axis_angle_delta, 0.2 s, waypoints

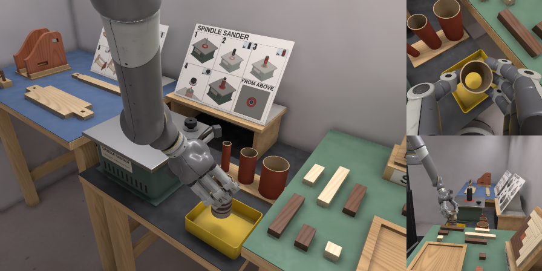R 582 -276 885, 56 -30 -77, -47 -88 0, 47, tips 0 -33 175, 30 27 177, 0 37 178, -30 30 177. Camera 129 -654 1399, 60 60 -53, 71 -70 3

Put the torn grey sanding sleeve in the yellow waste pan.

position: 0.9 -0.2 -1.9; rotation: 0.01 1.00 0.00 1.6; gripper: 3.2; thumb: 0.0 1.8 -0.5; index: 0.0 -0.4 -0.1; middle: 0.0 -1.8 -0.4; ring: 0.0 -0.9 -0.2
